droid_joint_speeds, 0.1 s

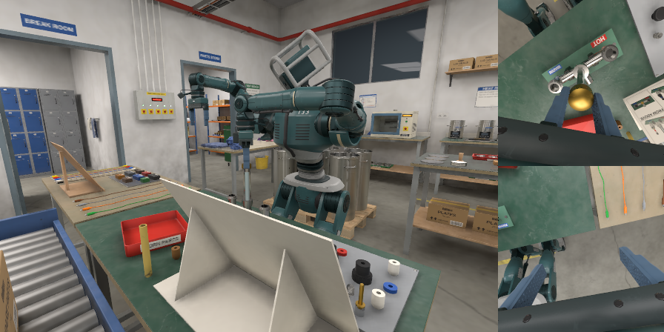R joints 24 131 -11 111 131 -92 9, 285 -437 363, 0 0 -100, 0 -100 0, 110. L joints 105 16 -93 101 -75 89 39, 392 0 227, 0 0 -100, 71 70 0, 34. Torso joints 372. Base. Camera 984 591 395, -70 -68 -20, -70 72 -2

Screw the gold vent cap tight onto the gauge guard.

[0.01, -0.01, -0.03, 0.02, -0.02, 0.02, 0.01, 0.00, -0.08, 0.01, 0.05, 0.02, -0.08, 0.03, -1.96, 0.79, 0.010, 0.000, 0.000, 0.00]
